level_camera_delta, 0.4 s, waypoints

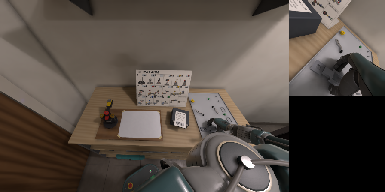R 477 674 263, 0 100 0, -5 0 100, 45, tips 15 17 124, 24 77 125, 6 77 125, -10 40 66, -21 39 60. Base. Head -29 50. Camera 694, 0 77 64, 100 0 0

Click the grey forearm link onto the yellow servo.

R499501501500500500501t500500500i500501500m500501500r500500499l501501499 B500499500 E500500
